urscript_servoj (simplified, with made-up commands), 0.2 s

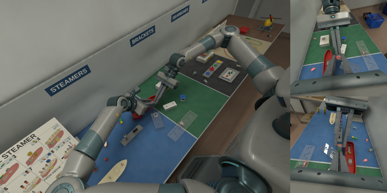R joints 98 38 -97 115 -74 43 -18, 548 19 117, 3 68 -73, 100 -2 2, 4. L joints 102 48 -100 115 -58 44 -37, 548 57 142, 0 -73 -68, -100 1 -2, 23. Torso joints 570. Base. Camera 173 387 786, 51 -40 -76, -70 -70 -11
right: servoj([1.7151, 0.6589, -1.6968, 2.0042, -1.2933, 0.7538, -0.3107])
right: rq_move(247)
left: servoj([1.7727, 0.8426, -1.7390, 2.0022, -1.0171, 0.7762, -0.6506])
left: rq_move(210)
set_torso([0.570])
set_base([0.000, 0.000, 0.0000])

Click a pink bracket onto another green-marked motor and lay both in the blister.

right: servoj([1.7076, 0.6632, -1.6913, 1.9976, -1.2771, 0.7583, -0.3325])
right: rq_move(255)
left: servoj([1.7751, 0.8427, -1.7386, 1.9994, -1.0085, 0.7826, -0.6574])
left: rq_move(230)
set_base([0.000, 0.000, 0.0001])
